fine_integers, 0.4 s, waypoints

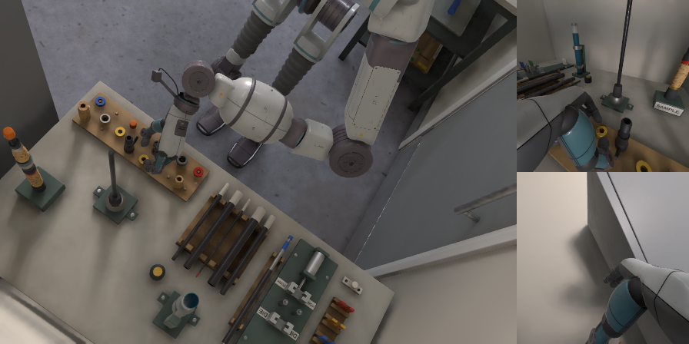R 585 -191 1483, 54 72 -43, 84 -48 25, 119, tips 21 -14 152, 30 130 154, 6 130 155. L 578 -4 769, 44 -32 -84, -62 -78 -3, 20, tips 24 -30 133, 25 -86 135, 8 -55 92. Camera 930 294 1957, -41 -4 -91, -62 74 25
58548,-19094,148282,-19722,-13685,-14433,11900,2131,-1355,15192,2994,12956,15361,575,13025,15452,57812,-446,76933,27024,-9574,8193,2019,2397,-2970,13340,2522,-8601,13494,836,-5456,9229

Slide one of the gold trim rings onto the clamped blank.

58535,-19099,148305,-19722,-13683,-14435,11900,2125,-1353,15192,2996,12954,15362,572,13023,15453,58562,-209,76335,27017,-9577,8198,1436,2402,-3220,13316,2536,-8385,13499,835,-5347,9292
